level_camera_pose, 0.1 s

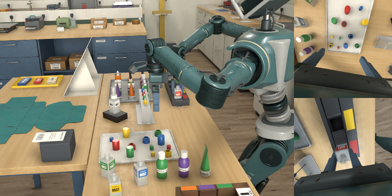R 146 582 1603, 0 100 0, 100 0 6, 37. L 23 455 1139, 0 100 0, 3 0 100, 110. Base. Camera 650, -1 36 93, 100 2 0
R536646651500600500600500506037 L506614535500600500503500600110 B500500500

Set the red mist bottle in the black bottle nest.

R536647651500600500600500506027
